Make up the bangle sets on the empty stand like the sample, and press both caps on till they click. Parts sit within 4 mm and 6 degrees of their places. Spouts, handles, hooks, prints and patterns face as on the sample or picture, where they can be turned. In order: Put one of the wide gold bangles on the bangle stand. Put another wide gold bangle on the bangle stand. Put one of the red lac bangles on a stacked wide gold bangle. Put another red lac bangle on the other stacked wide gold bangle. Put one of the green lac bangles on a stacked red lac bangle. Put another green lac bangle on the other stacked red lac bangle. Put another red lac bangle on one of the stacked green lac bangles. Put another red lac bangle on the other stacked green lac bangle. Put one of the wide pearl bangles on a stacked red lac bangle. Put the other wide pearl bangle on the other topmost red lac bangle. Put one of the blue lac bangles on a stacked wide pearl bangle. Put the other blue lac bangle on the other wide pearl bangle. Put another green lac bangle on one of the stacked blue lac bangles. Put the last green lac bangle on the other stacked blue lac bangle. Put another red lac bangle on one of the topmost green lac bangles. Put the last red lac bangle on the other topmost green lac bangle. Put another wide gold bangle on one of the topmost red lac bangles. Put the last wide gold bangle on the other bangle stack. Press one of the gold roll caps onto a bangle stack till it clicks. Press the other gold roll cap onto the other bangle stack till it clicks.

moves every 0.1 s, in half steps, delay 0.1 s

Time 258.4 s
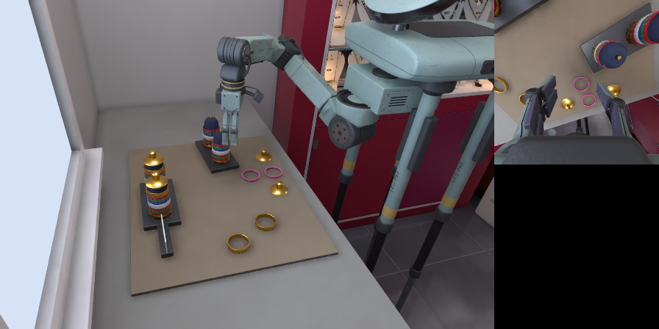C534 R494629481500600500514500599070e535589556

R540548413e444522457
R537548416e449514452
R539548416e441526443
R539546416e441528437
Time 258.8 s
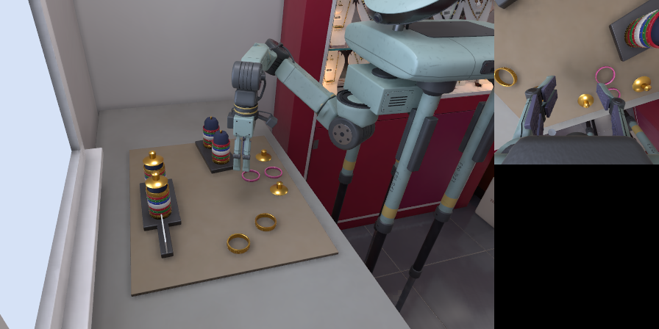C534 R504639460500600501514499599070e524591546

R539548416
R541546415e449522425
R539546418e448536419
R536550420e456530422
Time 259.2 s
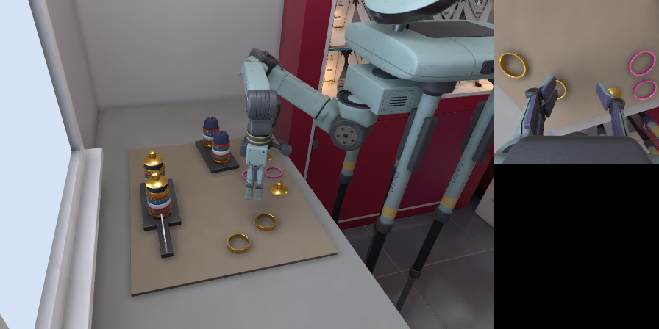C534 R511648444500600501514499599070e512596531

R524542443e475514442
R514530470
R506516489
hold
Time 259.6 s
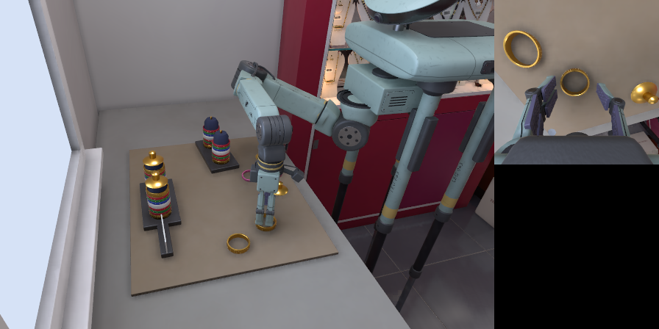C534 R519658429500600501514499599070e506600518

hold
hold
hold
R500518500
R500534502
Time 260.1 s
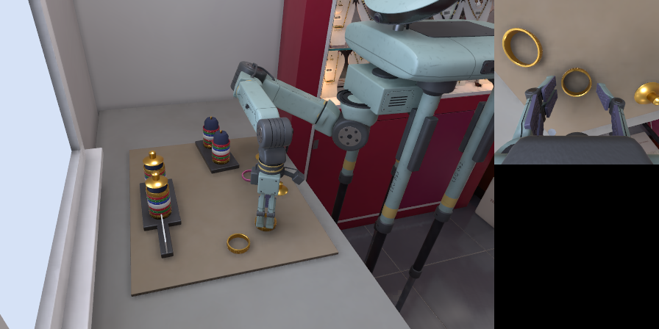C534 R519659428500600500514500599070e505600518

R500528502
R498514500500500500479
R500508500
R500506500
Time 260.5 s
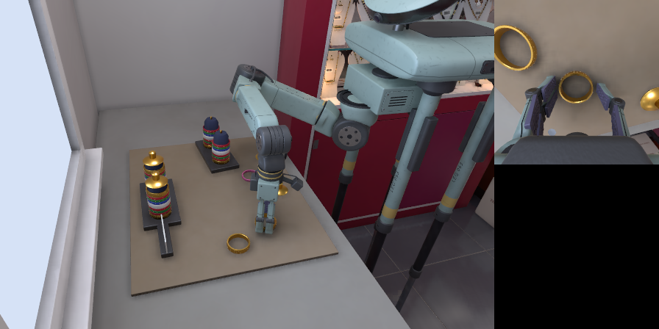C534 R519665428500600500514500599069e505603518

hold
hold
hold
hold
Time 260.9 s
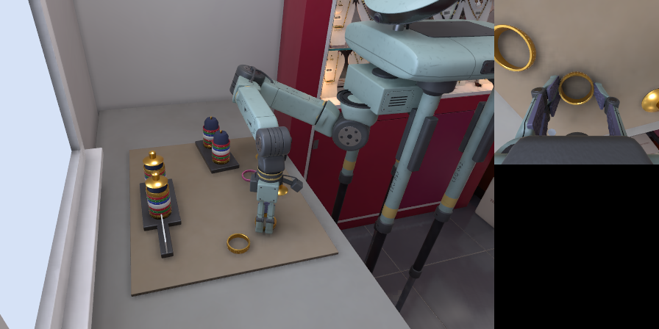C534 R519665428500600500514500599058e504603518

R497470507
R492442520
R478438548
R467448573
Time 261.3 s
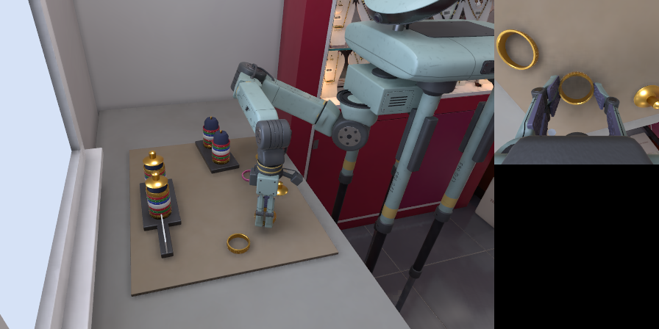C534 R518659430500600500514500599058e506601520

R460452587
R460456589
R459456591
R459456591
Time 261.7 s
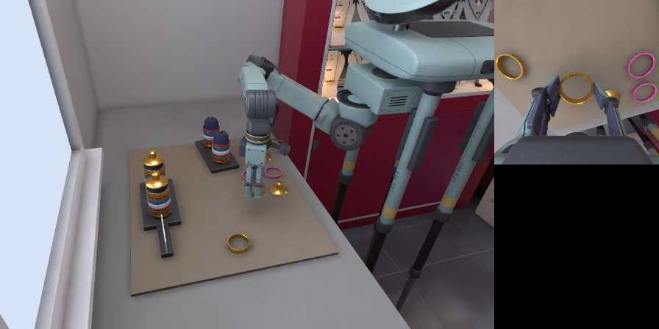C534 R511649445500600499514501599058e514601538

R459456591
R459456591e556482557
R459456591e563468554
R460458591e553482544
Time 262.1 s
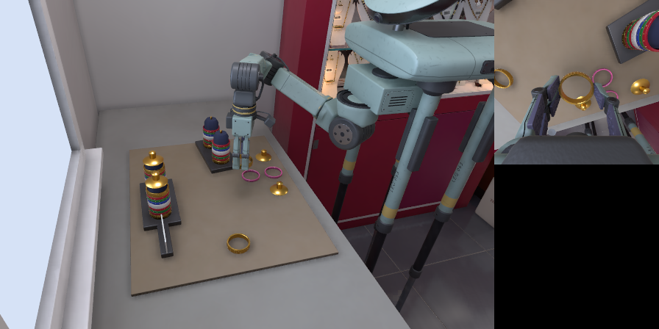C534 R501639467500600499514501599058e524600552

R459462591e545494539
R457468593e555480535
R455480596e552484532
R457492595e537506529
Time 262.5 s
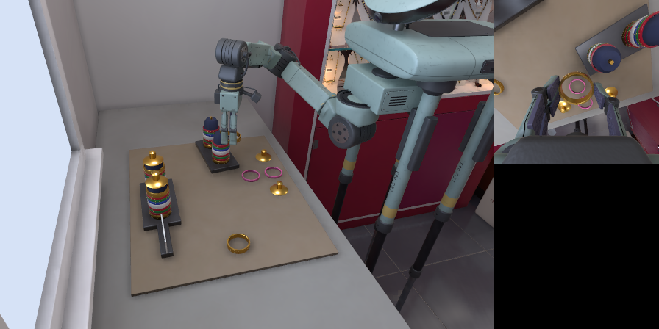C534 R492630487500600500514500599058e536597561

R456500598e539502526
R456502598e539488520
R456500598e530496516
R455502596e518510515
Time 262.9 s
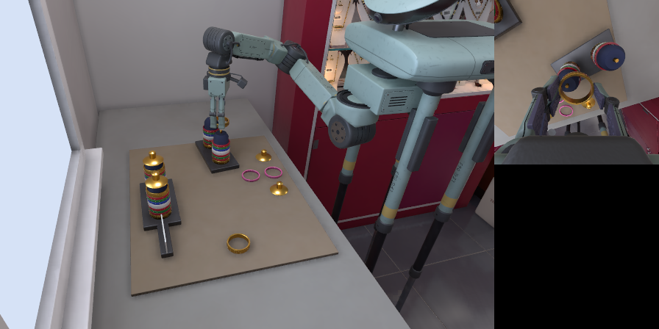C534 R483629506501600499514500599058e545596567

R468510568
R479512544
R492508518
hold
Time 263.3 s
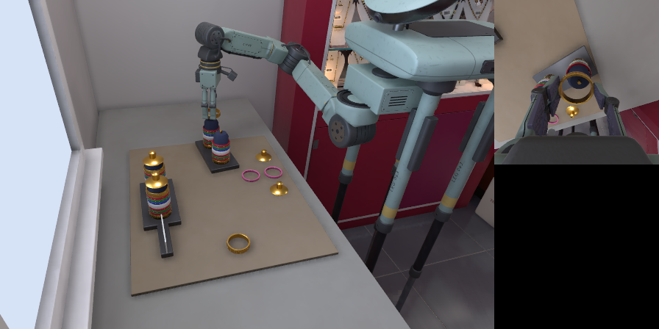C534 R475630523500600499514500599058e547599570

R500500498
hold
R500502500
R500516500
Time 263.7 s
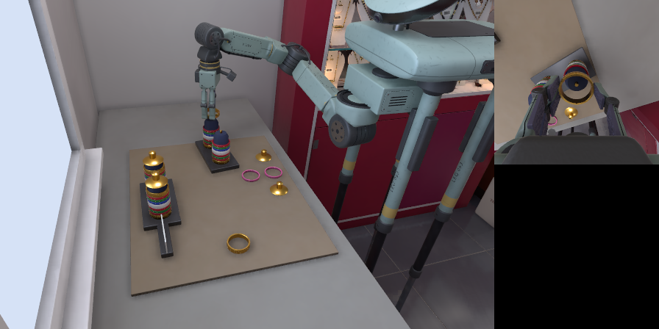C534 R474631525500600500514500599058e547599570

R498530500
R498538500
R500540500e510502506
R502536498e513490503
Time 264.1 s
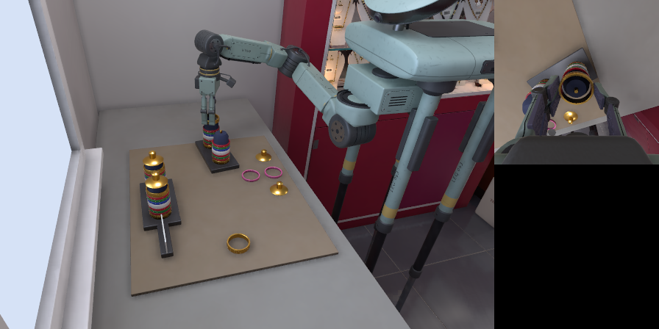C534 R474638525500600500514500599058e547602571

R502526500500500500511e511490502
R500514500e506496501
hold
hold
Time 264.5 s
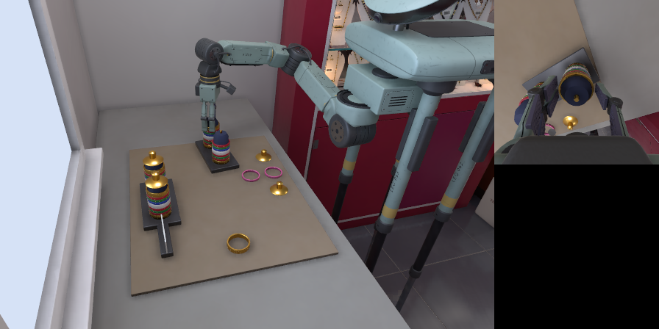C534 R474642525500600500514500599065e549600571

hold
hold
R502468498
R504438489
R509438455
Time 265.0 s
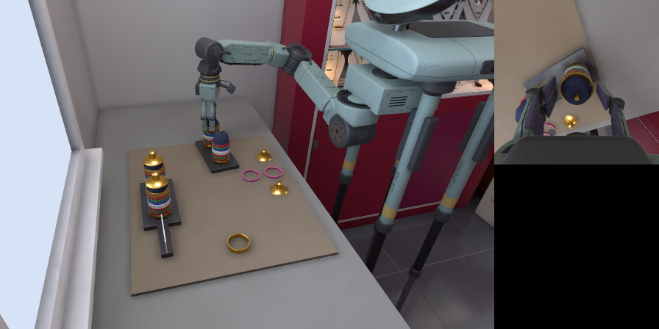C534 R474640525500600500514500599069e549599571

R515458421
R521480399
R524494394e470474468
R524500392e468474464
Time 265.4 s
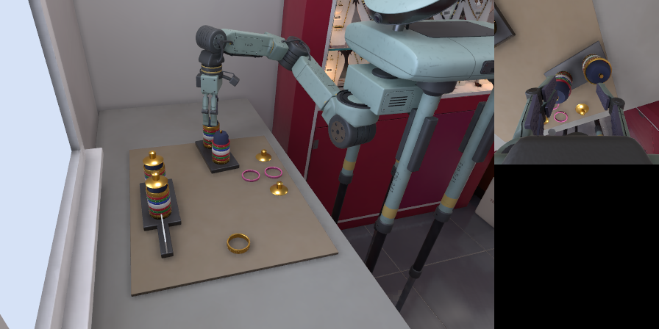C534 R477630513500600500514500599069e545592565

R523502391e460478460
R522508393e448500460
R522516395e440516458
R522526395e443512455
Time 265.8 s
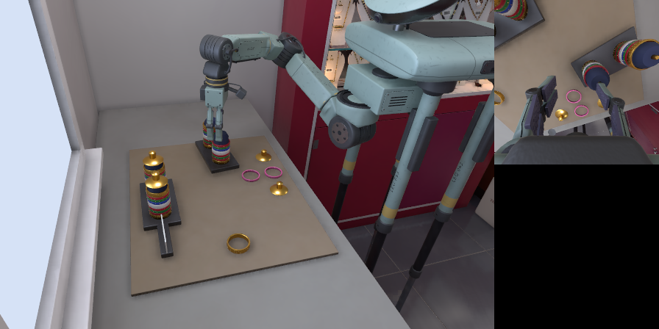C534 R482630489500600501514499599069e536588556

R522534395e446506448
R522536397e437524444
R521536399e438528440
R522538397
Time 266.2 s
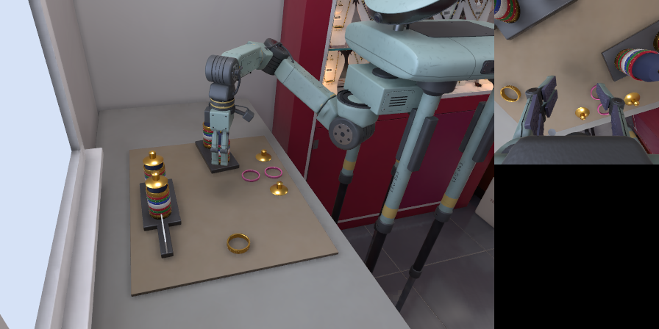C534 R488637463500600501514499599069e523592545

R523536399
R521536401
R521536401e451532419
R521536399e453540414
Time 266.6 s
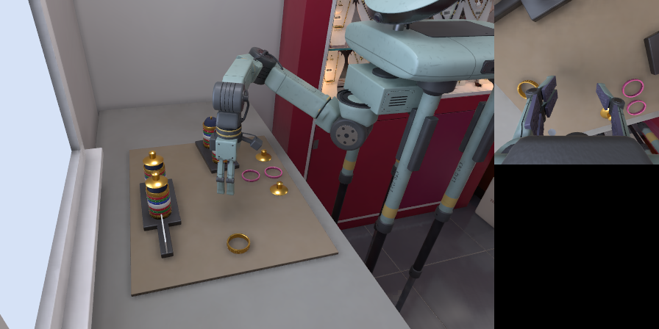C534 R493645441500600501514499599069e512593528

R520538397
R520536397
R520536405
R515534429
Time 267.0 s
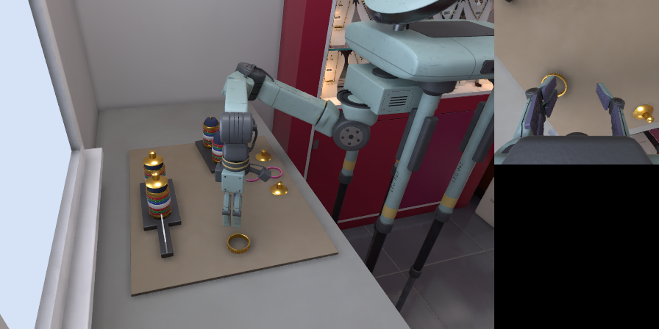C534 R498653419500600501514499599069e504599508

R507528459
R502514483
hold
hold
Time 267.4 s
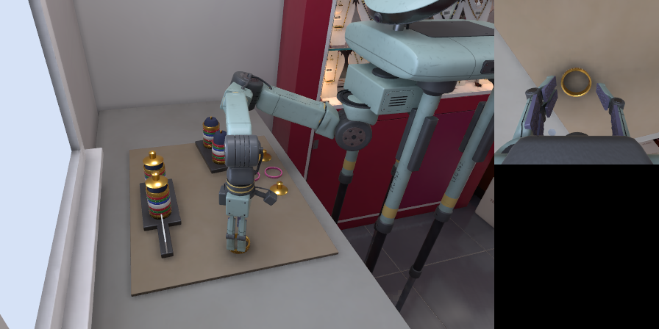C534 R500659408500600501514499599069e502602498

hold
hold
R500518500
R500532502
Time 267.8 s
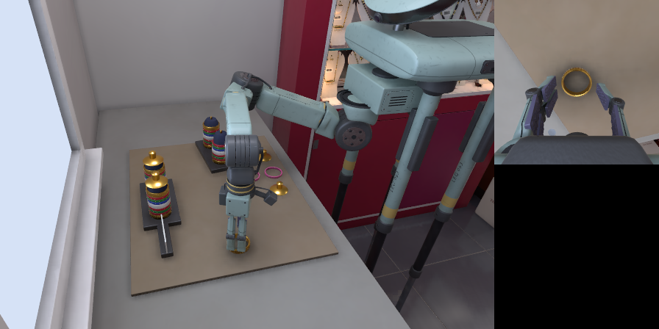C534 R500659408500600500514500599069e502602498

R498530502
R498516500500500500479
R500508500
R500506500
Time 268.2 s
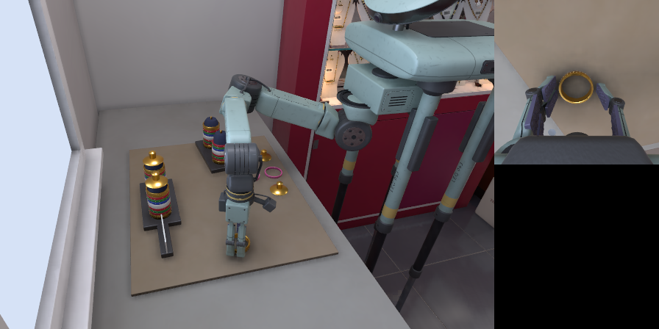C534 R500665408500600500514500599068e501604499

hold
hold
R500472508
R496444521
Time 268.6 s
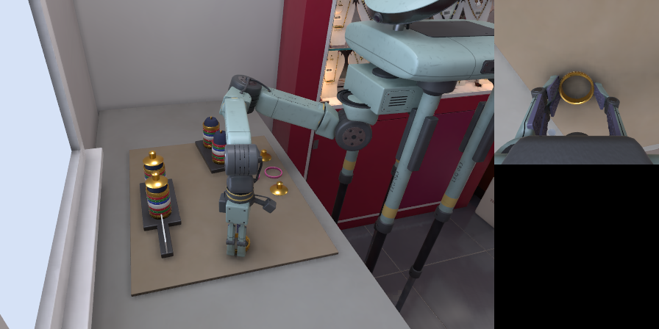C534 R500665408500600500514500599058e501605499

R491440553
R485452583
R485460598
R485462598
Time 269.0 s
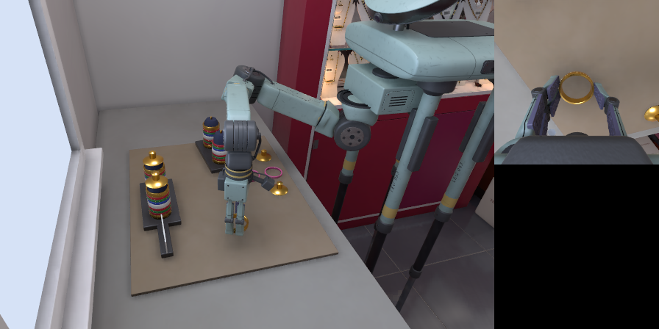C534 R499655416500600500514500599058e504600509

R483464600
R483466600
R485466598
R483464600
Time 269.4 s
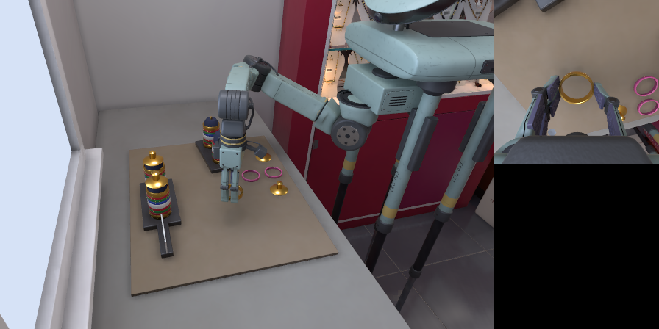C534 R495646440500600499514501599058e510598529

R485464598
R483464600
R483466598
R483466598e550498559
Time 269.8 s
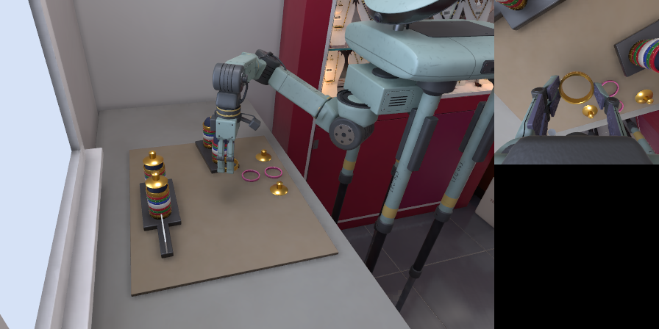C534 R492639459500600499514501599058e519599545

R485466600e552492552
R483468600e564476549
R481478602e564482547
R485490598e553504544
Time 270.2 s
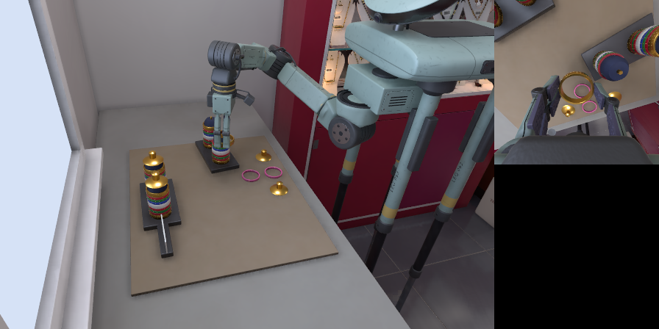C534 R487631484500600500514500599058e532597558

R488504574e535512531
R492512547e529500520
R496508519e516490507
Re504496501
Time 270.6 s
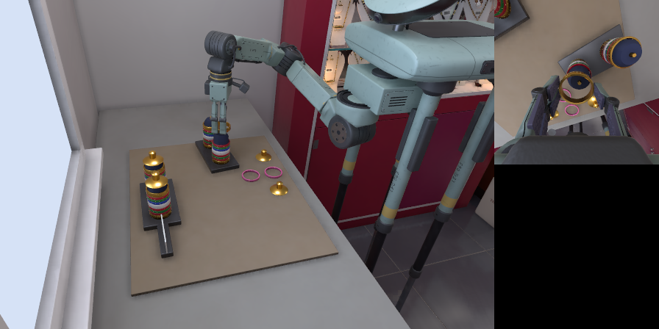C534 R484631500500600500514500599058e541598565

R500500500
hold
R500502500
R500514500
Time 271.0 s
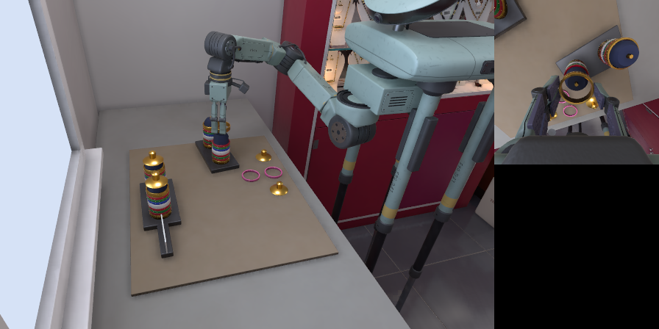C534 R484631501500600500514500599058e541597565

R500528500
R500538498
R500542500
R500536500
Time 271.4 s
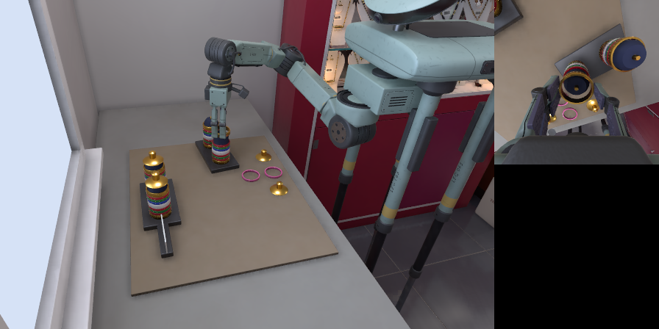C534 R484636501500600500514500599058e541600566

R500526500500500500511
R500514500
R500504500
hold
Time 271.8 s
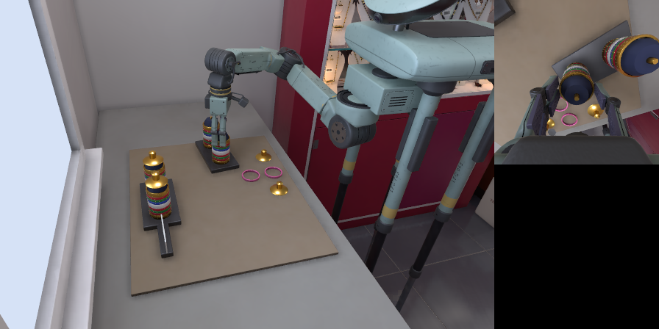C534 R484642501500600500514500599061e541603568

hold
hold
R502468498
R510440492500500500465
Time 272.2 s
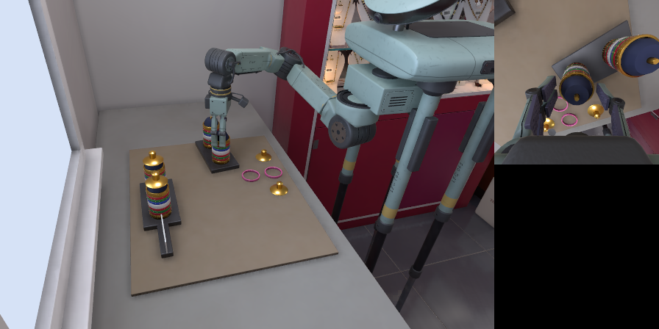C534 R484642501500600500514500599069e541603568

R539450471
R567476451e511472495
R579504442e512480499
R583524439e506488499
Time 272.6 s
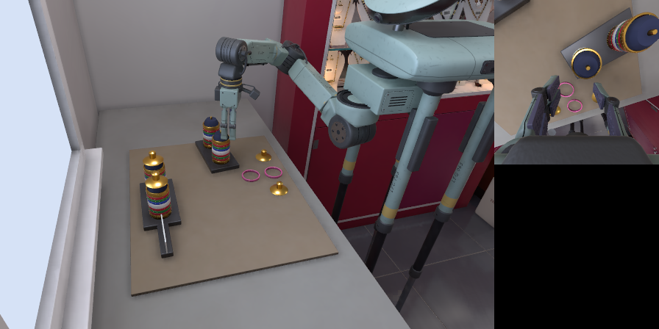C534 R492633495500600500514500599058e542597566

R583538439
R581544441
R581548439
R579546440
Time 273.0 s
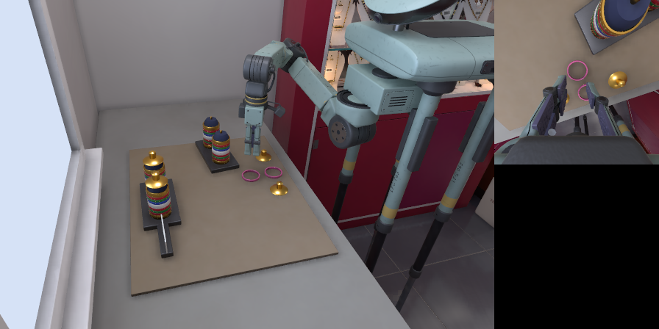C534 R510640482499600501514499599034e542594565

R579548442e458514476
R574548445e451516474
R553540460e464506475
R534530476
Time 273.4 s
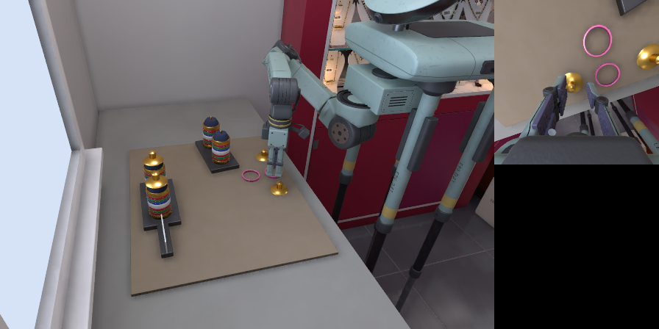C534 R527650470500600501514499599034e534595559

R516516488
hold
hold
hold
R500530500
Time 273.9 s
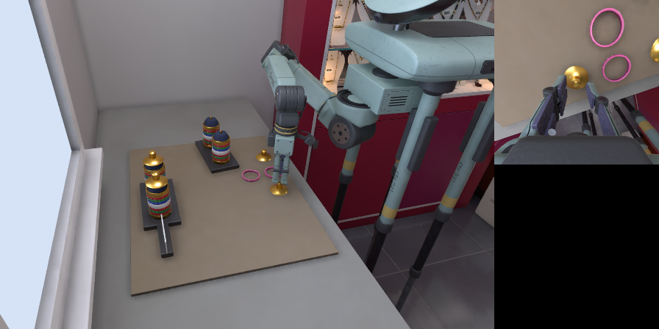C534 R531654467500600501514499599034e532595557

R500556500
R500546500
R500522500498500500474
R500508500
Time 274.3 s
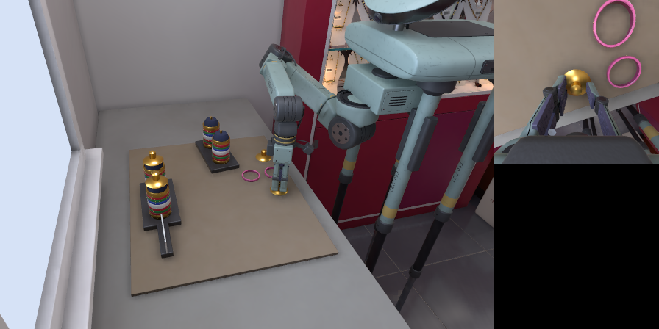C534 R531662466500600501514499599034e530597557

R498504500
R500502500
R500502500
hold
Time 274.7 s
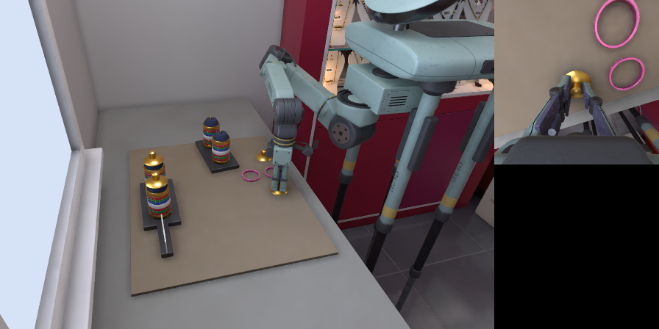C534 R531663466500600500514500599018e530598557

hold
hold
hold
R495472505
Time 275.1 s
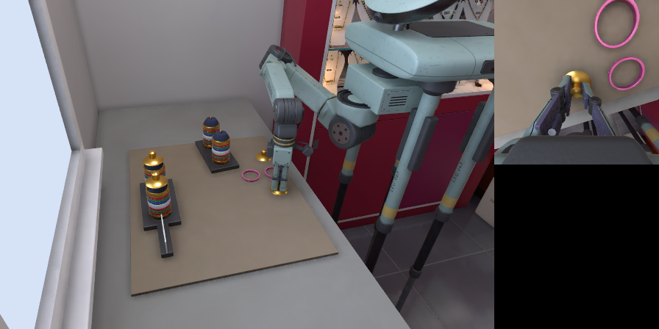C534 R531663466500600500514500599017e530598557

R484440512
R463426529
R440430546502500500500
R428432555
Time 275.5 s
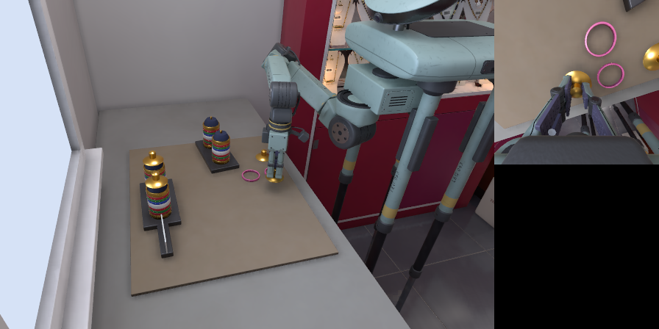C534 R527653469500600499514501599017e534597560

R424434556
R424434556e521494514
R424436556e516490507
R423438558e511492504
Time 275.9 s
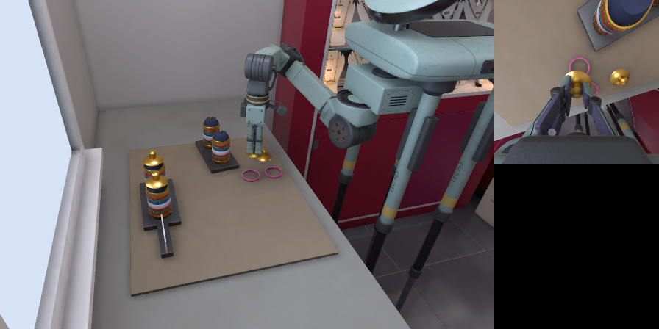C534 R509637482501600500514500599017e539598565

R423448558e506492501
R416466564e516474499
R416486564e512480499
R437502549e502498500
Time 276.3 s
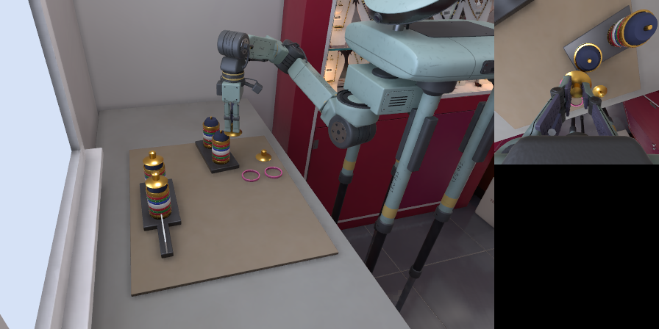C534 R492628495501600500514500599017e541596565

R459512529
R480508513
hold
hold
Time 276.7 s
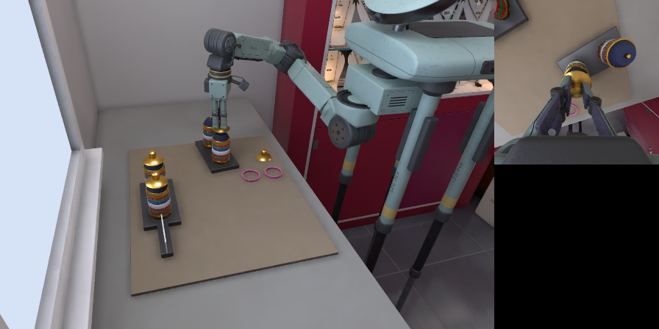C534 R484629501500600500514500599017e541596565

hold
R500504500
R500510500
R500514500
R500512500
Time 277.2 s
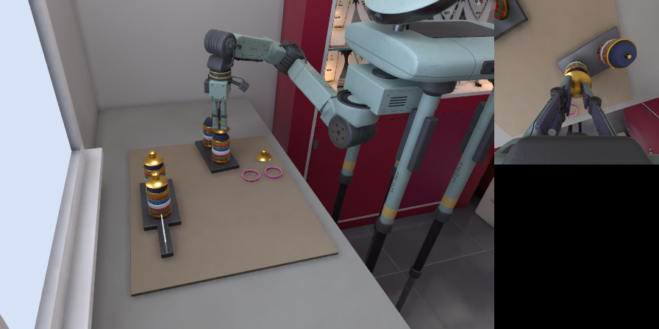C534 R484630501500600500514500599017e541597565

R500512500
R500512500
hold
hold
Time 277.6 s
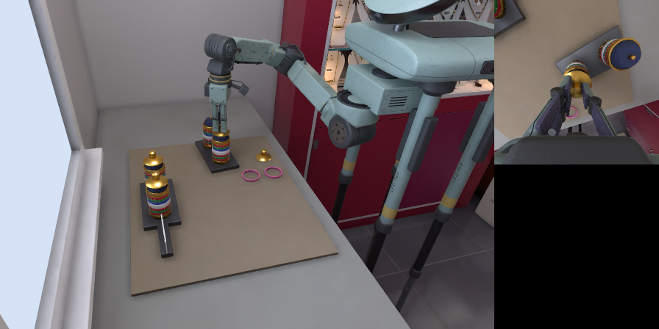C534 R484632501500600500514500599017e541598566

R500512500
R500520500
R500528500
R500534500
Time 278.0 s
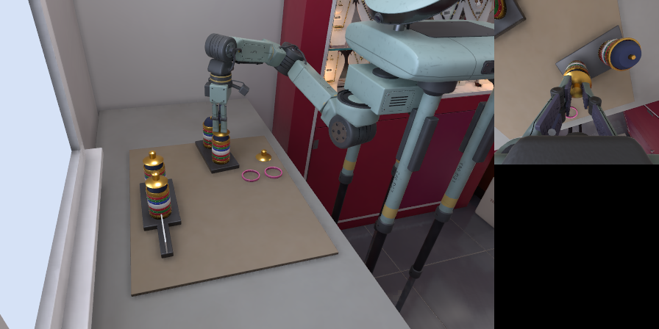C534 R484632501499600500514500599017e541598566

R500534500
hold
hold
R500520500
R500508500
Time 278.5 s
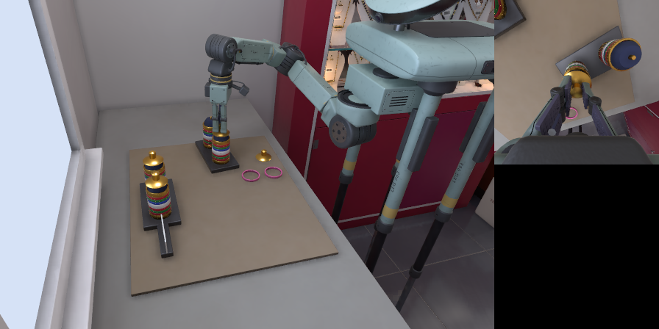C534 R484633501499600500514500599017e541598566

R500502500
R500498500
R500496500
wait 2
R500498500500500500516
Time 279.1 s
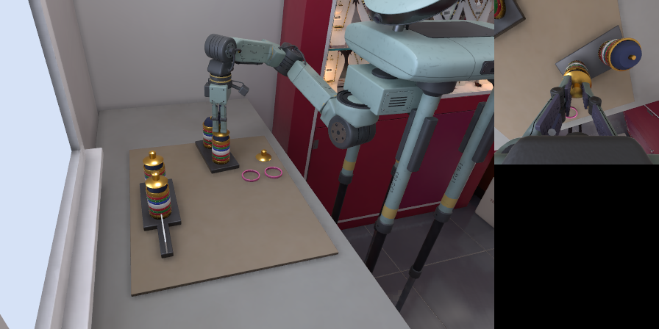C534 R484633501500600500514500599017e541598566

hold
R500500500
hold
hold
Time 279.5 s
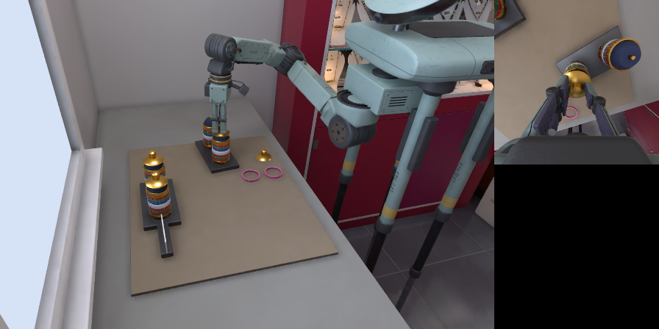C534 R484632501499600500514500599028e541598566

hold
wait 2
R507470503
R518444506
R550458516
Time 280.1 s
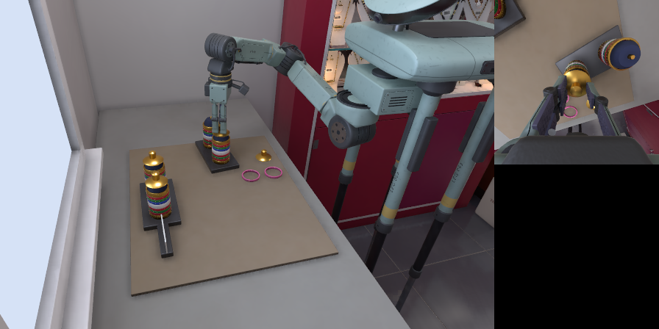C534 R484632501500600500514500599033e542597566

R581494525e561502536
R588532530e575516545
R579560526e587506540
R572574521e580516536
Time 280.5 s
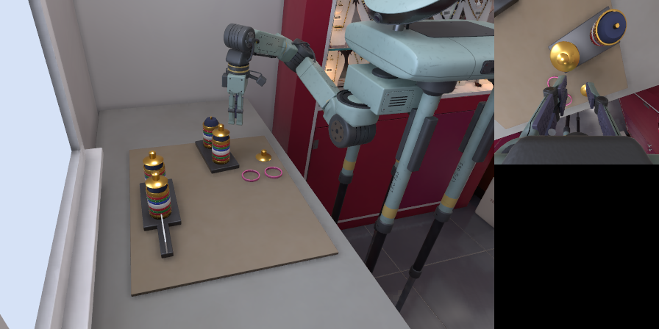C534 R497626505499600500514500599033e553597572

R571578523e571536536
R569580524
R564578521
R546560514
